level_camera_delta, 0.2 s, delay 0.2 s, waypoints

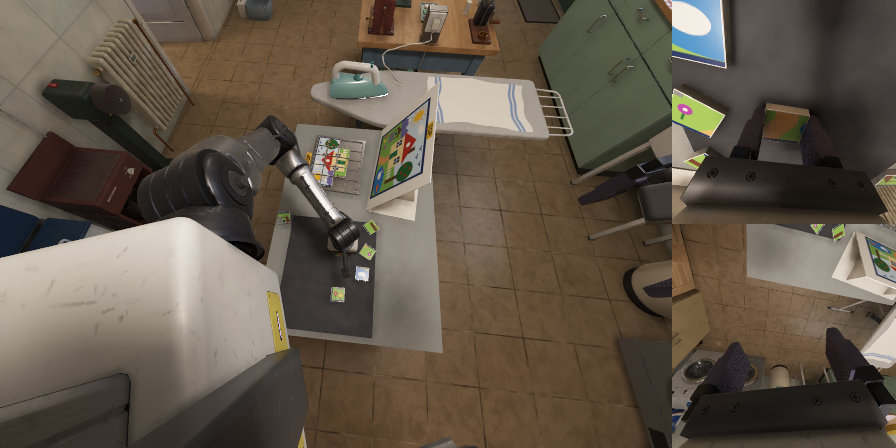R 317 224 73, 0 100 0, -26 0 97, 94. L 22 788 209, 0 100 0, -100 0 10, 45. Base. Head 75 69. Camera 812, 0 93 36, 100 0 0

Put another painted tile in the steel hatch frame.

L505475531499515500491 B500500500 E500500
